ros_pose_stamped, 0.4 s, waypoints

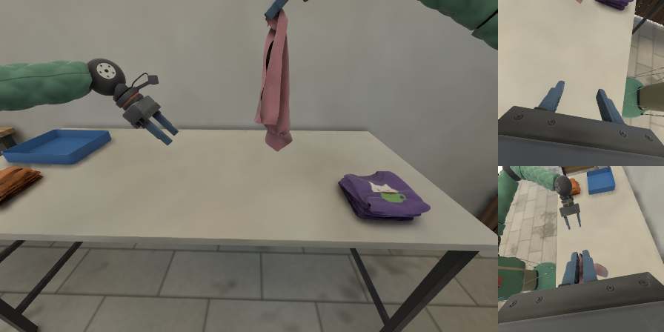R 771 -80 499, -1 71 -71, 100 2 0, 8. L 721 213 199, 1 -63 -78, -100 -2 0, 61. Base. Camera 151 -2 442, 85 -3 -53, -4 -100 0
right_pose: {position: {x: 0.7707, y: -0.0804, z: 0.4992}, orientation: {x: -0.648, y: -0.659, z: -0.267, w: 0.273}}
right_gripper: {position: 0.0077}
left_pose: {position: {x: 0.7215, y: 0.2128, z: 0.1988}, orientation: {x: 0.673, y: -0.661, z: 0.236, w: 0.233}}
left_gripper: {position: 0.0607}
base: {forward: 0.0000, left: 0.0000, turn_left: 0.000}

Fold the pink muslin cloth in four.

right_pose: {position: {x: 0.7713, y: -0.0806, z: 0.4988}, orientation: {x: -0.648, y: -0.659, z: -0.267, w: 0.273}}
right_gripper: {position: 0.0057}
left_pose: {position: {x: 0.7453, y: 0.1533, z: 0.2122}, orientation: {x: 0.636, y: -0.624, z: 0.323, w: 0.319}}
base: {forward: 0.0000, left: 0.0001, turn_left: 0.000}
